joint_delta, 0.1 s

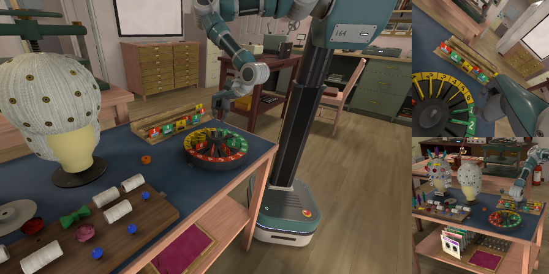R joints 32 84 -74 123 -125 101 -4, 235 -424 98, -3 -7 -100, -62 -78 7, 9, tips 15 29 125, 16 62 126, 6 44 69, -10 41 62, -22 40 56. Torso joints 741. Base. Camera 943 -396 414, -86 -9 -50, -13 99 4

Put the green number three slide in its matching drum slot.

R465581480494515416497497t500503500i500500500m500500501r500500502l500500502 B500500500
